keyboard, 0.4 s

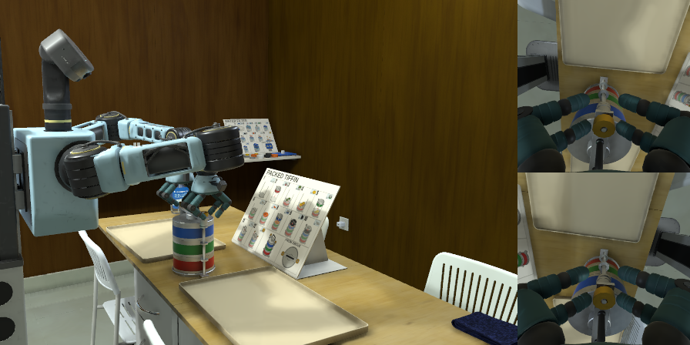R -144 348 1316, 0 100 0, -79 0 -61, 30, tips 19 -23 109, 19 23 109, -19 23 107, -19 -22 108. L -246 348 1478, 0 100 0, 79 0 61, 30, tips 19 23 109, 19 -23 109, -19 -23 108, -19 23 107. Base. Camera 524, 0 16 99, 100 -1 0

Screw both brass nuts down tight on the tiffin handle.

R> d5 w9 q29 x1 L> a4 s8 q29 x1 middle 0 -1 1 ring 0 0 1
